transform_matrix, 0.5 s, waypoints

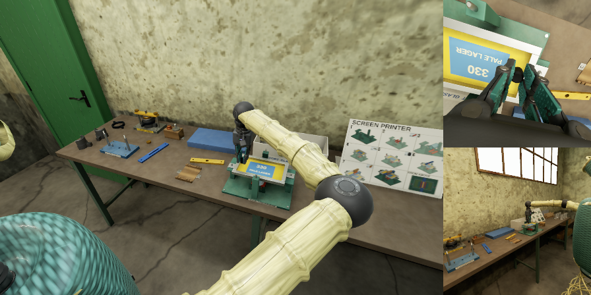R 808 -22 169, 0 0 -100, -20 98 0, 18. Base. Camera 139 -385 762, 66 48 -57, 56 -83 -4
matrix: -0.979 -0.204 0.001 0.808 -0.204 0.979 0.003 -0.022 -0.001 0.003 -1.000 0.169; gripper: 0.018
base: 0.000 0.000 0.000

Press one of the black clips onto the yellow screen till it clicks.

matrix: -0.979 -0.204 0.001 0.868 -0.204 0.979 0.003 -0.206 -0.001 0.003 -1.000 0.186; gripper: 0.000
